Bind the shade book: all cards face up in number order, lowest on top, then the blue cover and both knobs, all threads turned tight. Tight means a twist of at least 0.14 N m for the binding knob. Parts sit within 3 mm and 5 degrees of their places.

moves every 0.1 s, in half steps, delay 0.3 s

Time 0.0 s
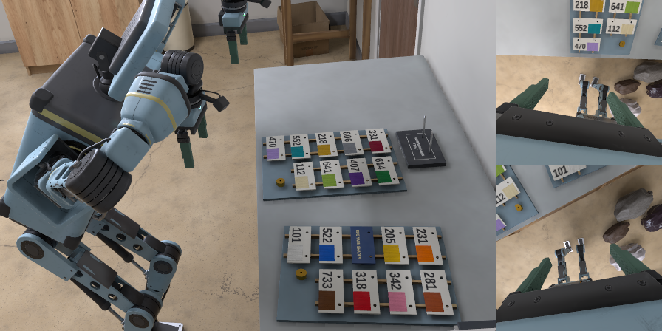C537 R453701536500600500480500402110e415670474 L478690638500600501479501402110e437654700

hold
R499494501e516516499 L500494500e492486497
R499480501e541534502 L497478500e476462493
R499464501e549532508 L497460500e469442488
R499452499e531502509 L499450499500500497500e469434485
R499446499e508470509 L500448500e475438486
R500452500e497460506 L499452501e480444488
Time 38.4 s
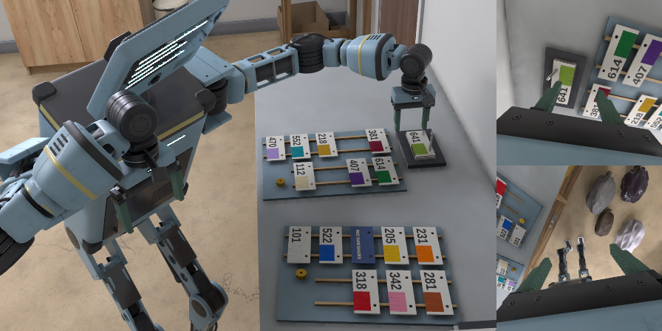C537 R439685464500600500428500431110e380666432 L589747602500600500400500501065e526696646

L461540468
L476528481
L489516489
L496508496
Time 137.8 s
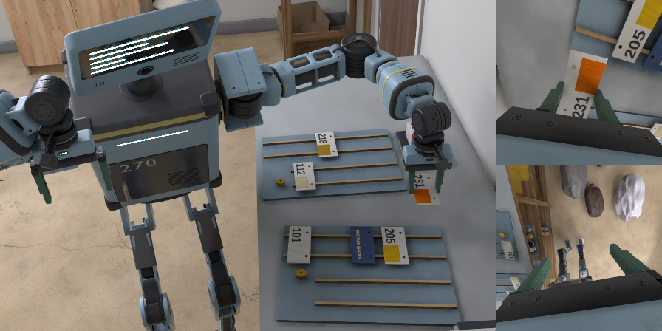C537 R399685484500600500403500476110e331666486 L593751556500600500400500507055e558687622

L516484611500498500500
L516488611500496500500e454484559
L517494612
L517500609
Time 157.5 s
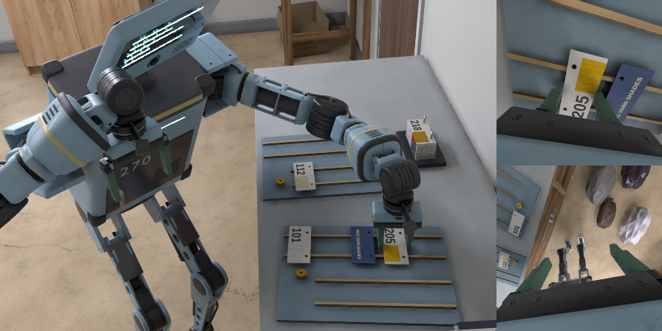C537 R431685486500600500423500437110e369666459 L567769516500600501401500511055e535715585

L527456571500496500500e527480568
L534468590
L537476595499498501500
L537482595
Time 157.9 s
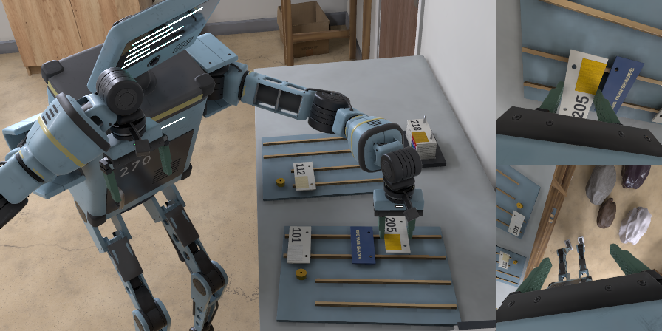C537 R431685486500600500423500437110e369666459 L571758524501600500400501509055e539711594

L537482595501496501500
L537480598
L537480595500498500500
L538480597500498500500
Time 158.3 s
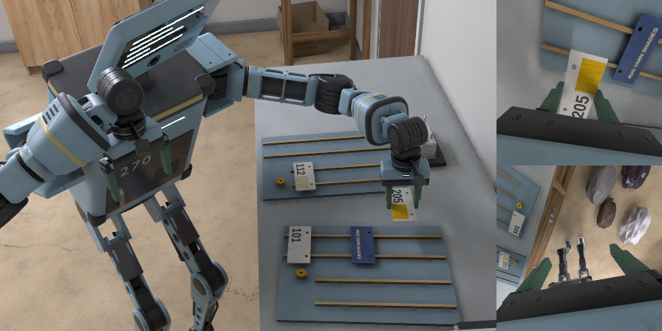C537 R431685486500600500423500437110e369666459 L578754542500600500400500508055e542709612

L537480598500496500500e498480569
L536482597e494478568
L536484597500496500500
L531488598
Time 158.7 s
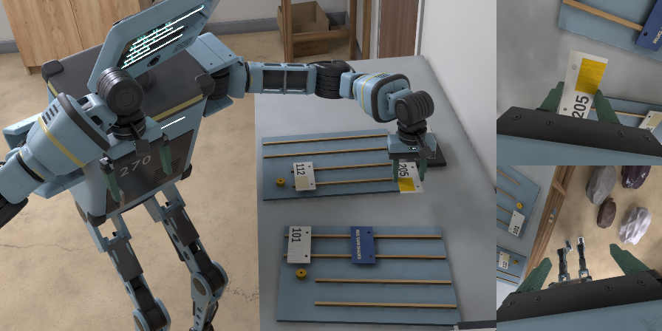C537 R431685486500600500423500437110e369666459 L587749566500600500400500505055e542706628

L529494601
L529498601500498500500
L526500601500496500500
L524502602
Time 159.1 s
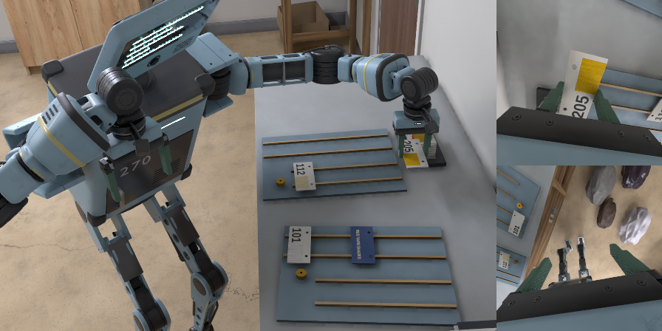C537 R431685486500600500423500437110e369666459 L593747584500600500400500504055e539703641

L523502598501498499500
L520502578
L513500557500498500500
L509500535
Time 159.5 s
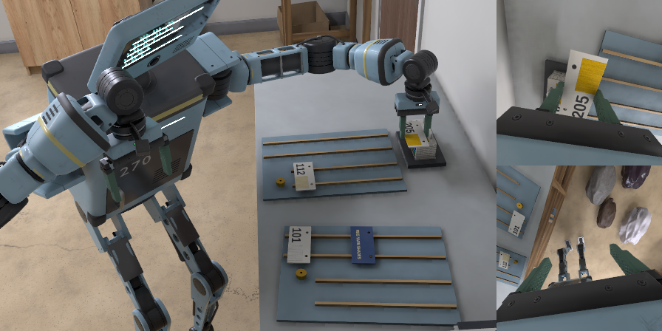C537 R431685486500600500423500437110e369666459 L598747606500600500400500502055e535700652

L505500520
L501500510
hold
L500500500
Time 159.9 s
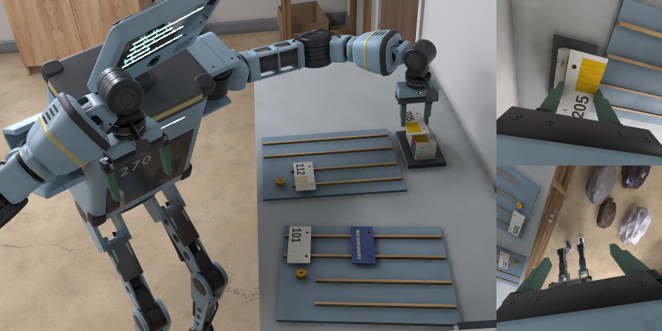C537 R431685486500600500423500437110e369666459 L601747617500600500400500501055e534699655

hold
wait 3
L516504499
L528506498500498500500
L528508498
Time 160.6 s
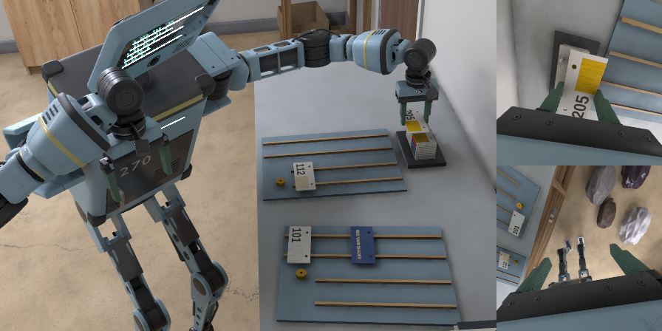C537 R431685486500600500423500437110e369666459 L601747618500600500400500501055e534699656

L518508499
L508510500
L503514503
L501518501
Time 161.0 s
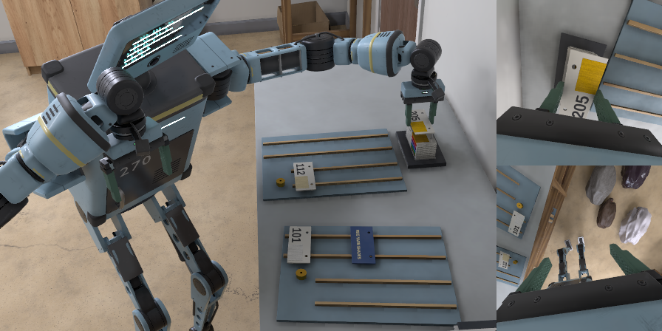C537 R431685486500600500423500437110e369666459 L606749618500600500400500500055e537701650

L500518500
L499520499
L499520499
hold
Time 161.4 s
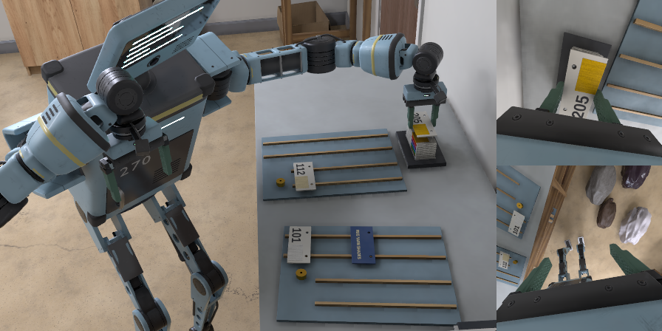C537 R431685486500600500423500437110e369666459 L607752618500600500400500500055e537702650

L499504501
L500500500500500500500
hold
hold
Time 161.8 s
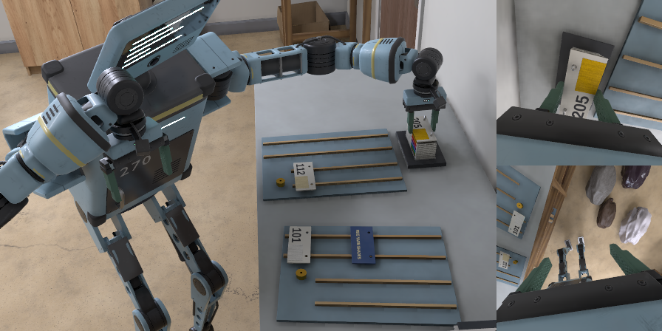C537 R431685486500600500423500437110e369666459 L607755618500600500400500500055e536703650

hold
hold
L500500500500500500511
hold
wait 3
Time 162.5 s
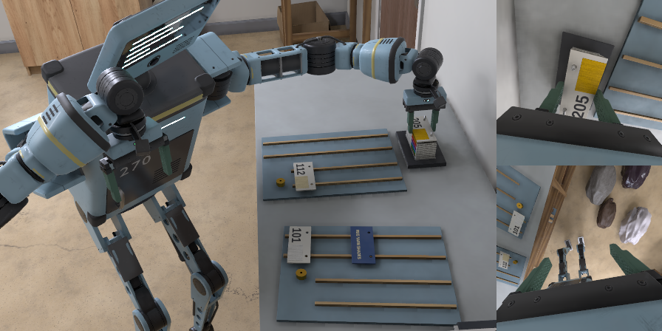C537 R431685486500600500423500437110e369666459 L607755618500600500400500500066e536703650

L494482497
L485454493
L462448478
L431466461
L413494451
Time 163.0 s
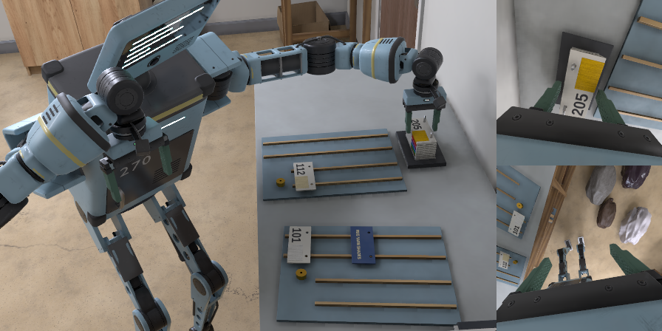C537 R431685486500600500423500437110e369666459 L606752617500600500400500500066e536701651

L409514449
L407528448
L407536448
L409538449
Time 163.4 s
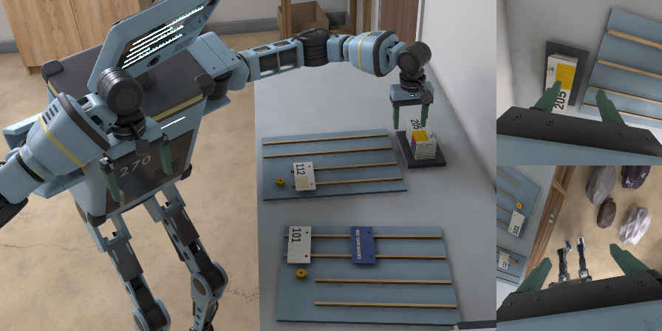C537 R431685486500600500423500437110e369666459 L589747608501600500400501500066e532698660

L409536449
L406524449
L404510448
L406494447
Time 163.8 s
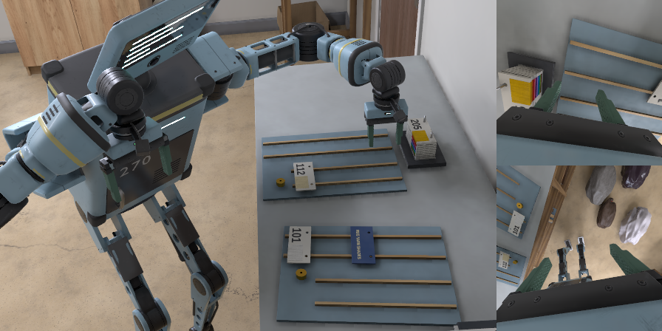C537 R431685486500600500423500437110e369666459 L569755597501600500400501500066e529697663

L406484447
L407478448499502501500
L407474448e520514463
L407474448
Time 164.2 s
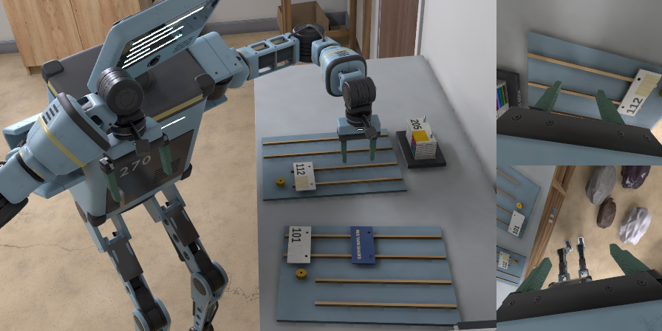C537 R431685486500600500423500437110e369666459 L548754586501600500400501500066e531699661

L409472447
L420478455
L438482465
L458488477501500501500
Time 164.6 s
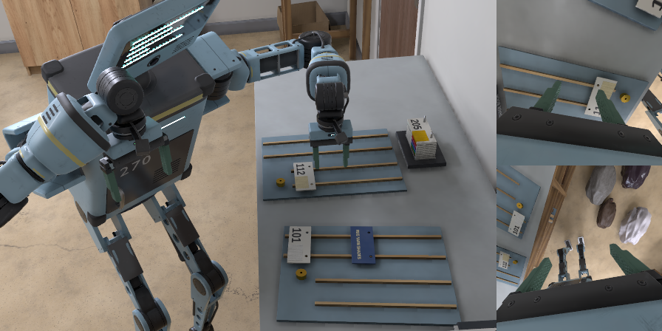C537 R431685486500600500423500437110e369666459 L528748574501600500400501501066e536703651

L475492486
L487498493
hold
hold
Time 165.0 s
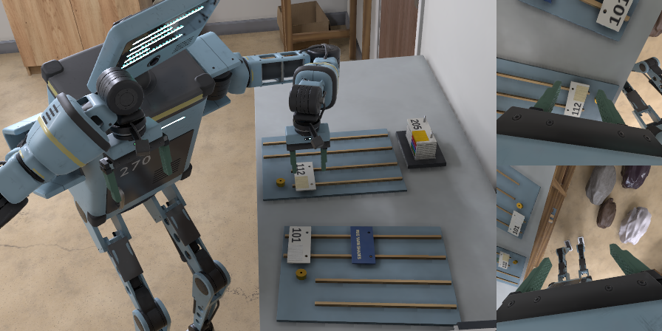C537 R431685486500600500423500437110e369666459 L519746569501600500400501501066e539706641

L500500500
B497503500
B488510500
B477518499
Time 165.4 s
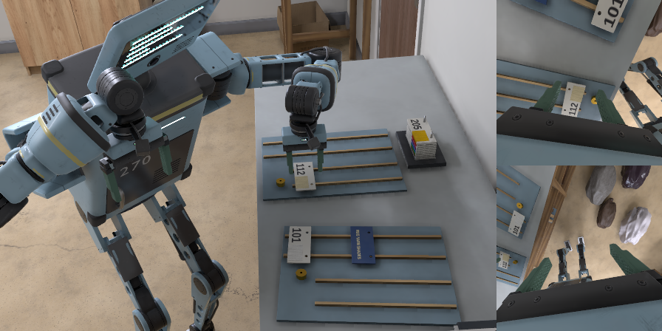C537 R431685486500600500423500437110e369666459 L518745569500600500400500501066e539706641

B469524499
B467527500
B470525500
B478518499
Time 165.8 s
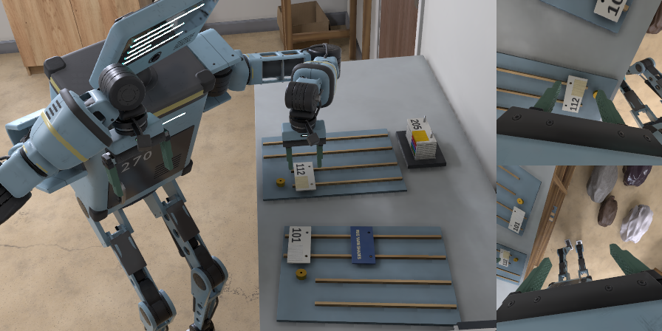C537 R430685499500600500423500437110e368666470 L517745582500600500400500501066e539706651

B489509499
hold
hold
hold
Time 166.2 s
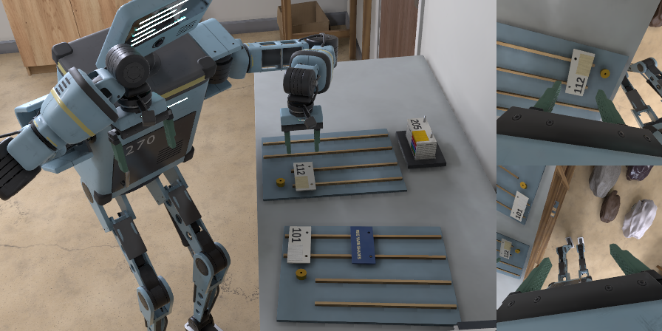C537 R430685511500600499423499437110e368666483 L518745593500600500400500501066e539706664

hold
hold
hold
hold
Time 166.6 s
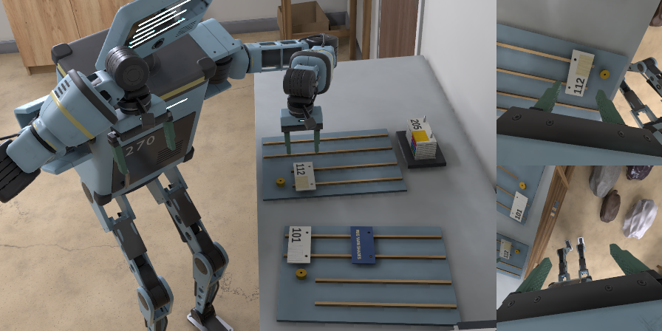C537 R430685509500600500423500437110e368666483 L518745591500600500400500501066e539706663

L501528501
L501554504
L501558504
L501546501
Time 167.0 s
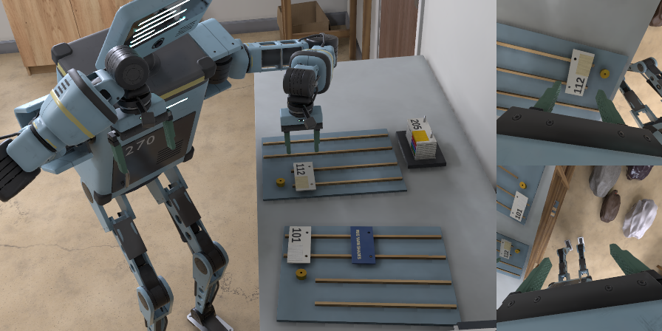C537 R430685509500600500423500437110e368666483 L518747591500600500400500501066e539707664

L500532500
L500520500
hold
hold
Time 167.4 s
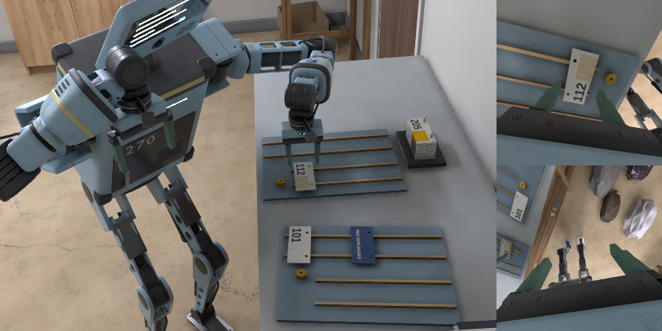C537 R430685509500600500423500437110e368666483 L518758592500600500400500501066e538710666

L500500500
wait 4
L500520500
L503538500
L501544501
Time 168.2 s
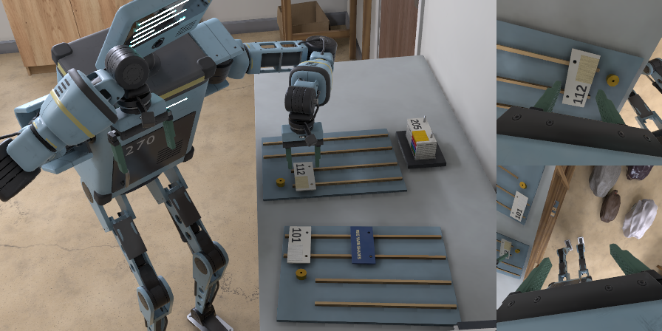C537 R430685509500600500423500437110e368666483 L518759592500600500400500501066e538710666

L500536500
L500526500
L500518500
L500510500
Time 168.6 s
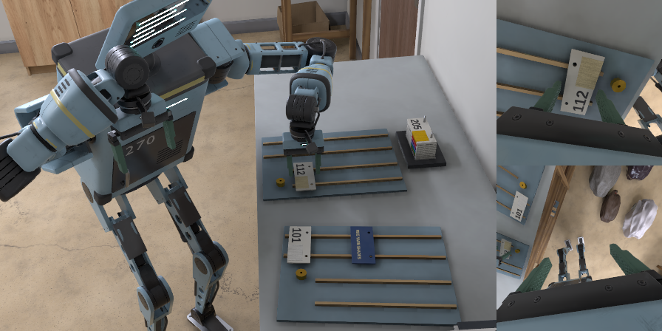C537 R430685509500600500423500437110e368666483 L518768592500600500400500501066e537713667

hold
hold
hold
L500500500500500500482
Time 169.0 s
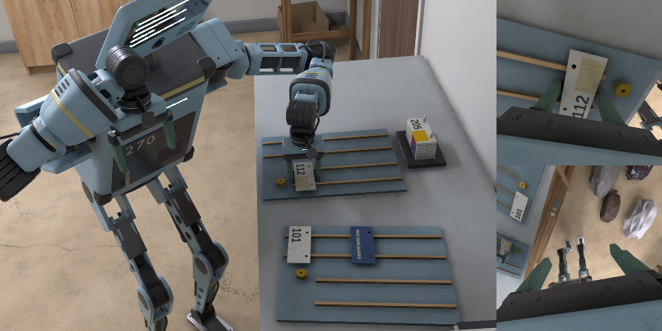C537 R430685509500600500423500437110e368666483 L518770592500600500400500501066e537713667

hold
hold
hold
L503482500
L504452501500500500492
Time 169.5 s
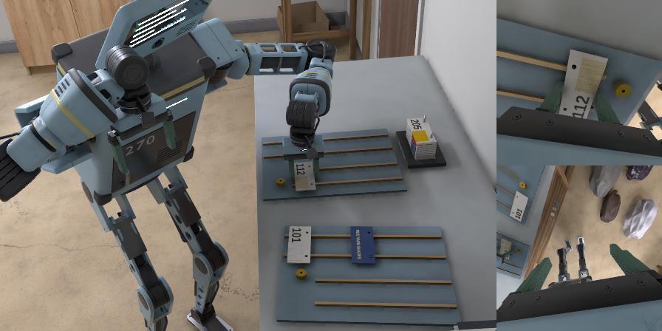C537 R430685509500600500423500437110e368666483 L518770592500600500400500501055e537713667

L524436507
L558444519
L585456526
L597464531499498501500
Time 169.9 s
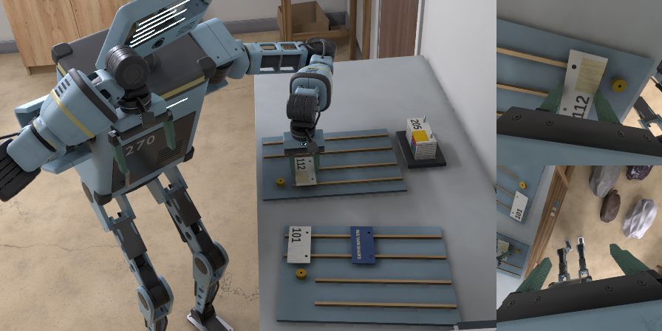C537 R430685509500600500423500437110e368666483 L520761593501600500400501501055e537710668

L600470531
L599472532
L597472531
L601474532
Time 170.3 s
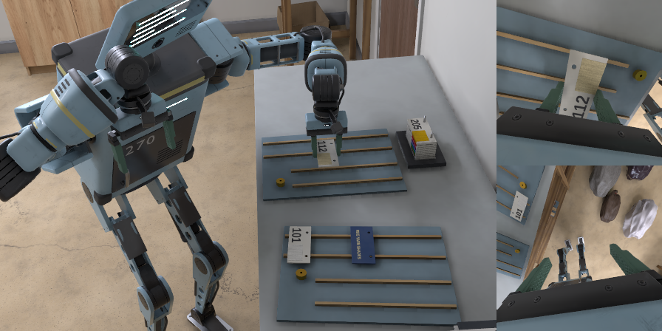C537 R430685509500600500423500437110e368666483 L543752600499600499400499501055e535703676

L601478532
L601484532
L601492532e509498483
L601500532
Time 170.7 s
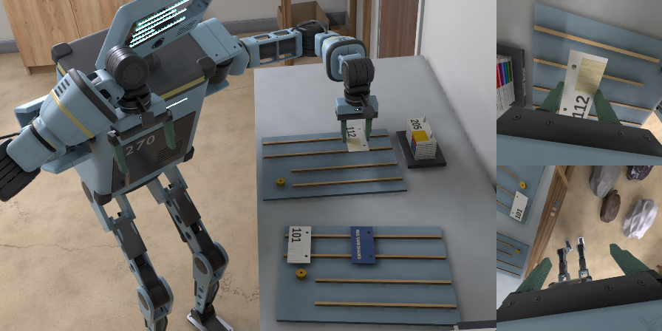C537 R430685509500600500423500437110e368666483 L564747607499600499400499501055e534702678

L601502532
L601504532
L592504528
L573504521
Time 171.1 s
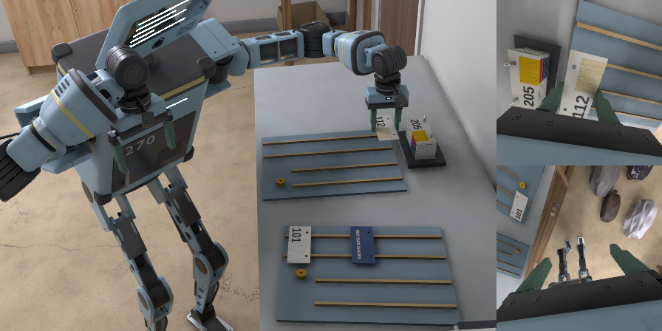C537 R430685509500600500423500437110e368666483 L584747613499600499400499501055e536702673

L549502513
L528500509
L514500503
hold
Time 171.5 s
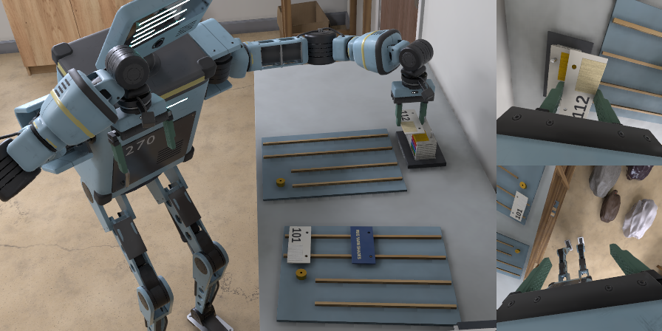C537 R430685509500600500423500437110e368666483 L600747618499600499400499500055e539704664

hold
L500500500
hold
L500500500
hold
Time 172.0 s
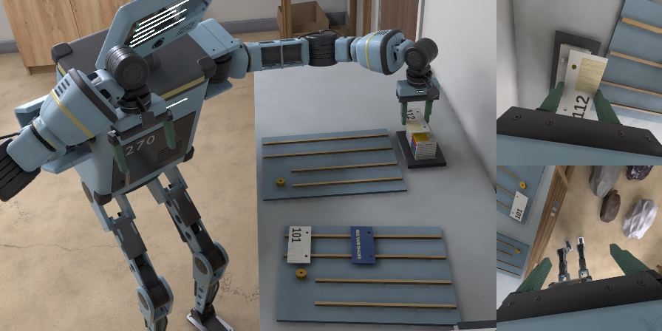C537 R430685509500600500423500437110e368666483 L602747619500600499400500500055e540704663

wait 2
L514504497
L527506496
L525508497
L517508497501500499500
L508512500
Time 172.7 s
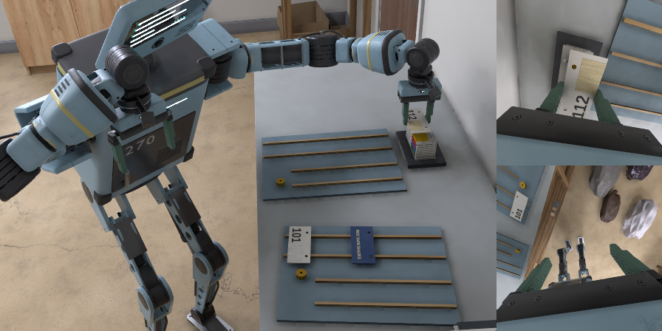C537 R430685509500600500423500437110e368666483 L605748618499600499400499501055e541704660

L503514500
L501516501
L500516500
L500516500
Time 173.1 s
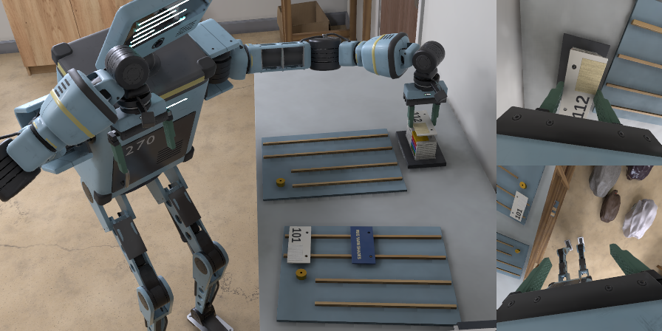C537 R430685509500600500423500437110e368666483 L607751618500600500400500500055e541705657

L500512500
L500506500
hold
hold
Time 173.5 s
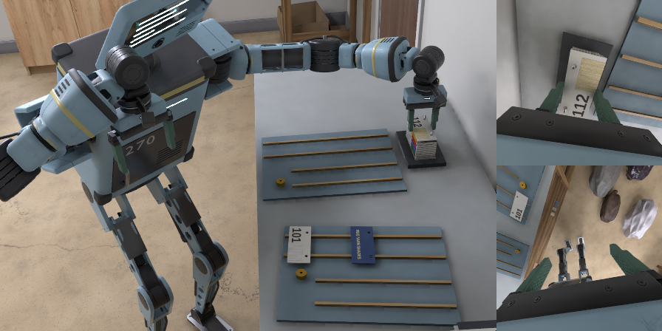C537 R430685509500600500423500437110e368666483 L607753618500600500400500500055e541706657

L500502500501500501511
hold
hold
hold
L496484496
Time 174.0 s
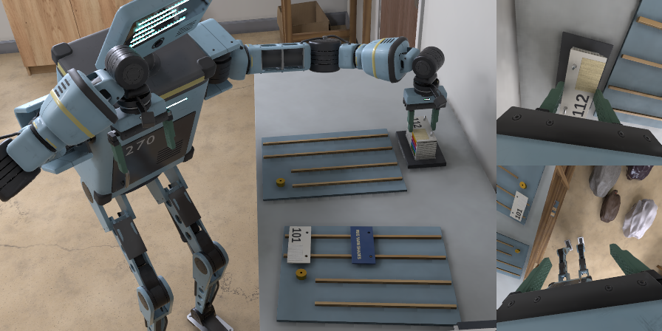C537 R430685509500600500423500437110e368666483 L607754618499600500400499501066e541706656

L489458489
L471450470499502499500
L447468448e500492514
L430490431500502500500e498500510
